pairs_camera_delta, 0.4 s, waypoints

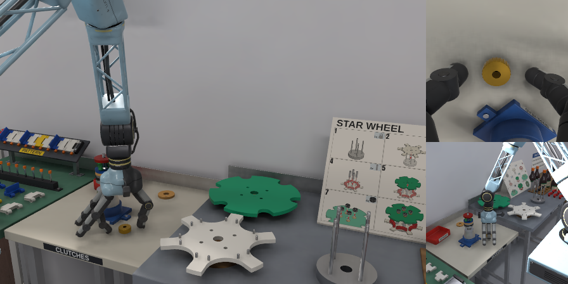R -255 234 1160, 0 96 29, -95 9 -29, 69, tips 0 -47 176, 30 119 162, 0 45 179, -30 122 159. Base. Camera 595, 1 -96 -29

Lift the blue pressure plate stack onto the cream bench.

position x=-21 y=-156 z=-13 grip=+1 thumb thumb_x=+0 thumb_y=+0 thumb_z=+0 index index_x=+0 index_y=+5 index_z=-4 middle middle_x=+0 middle_y=+1 middle_z=+0 ring ring_x=+0 ring_y=+2 ring_z=-2 | base forward=+0 left=+0 turn_left=+0.0
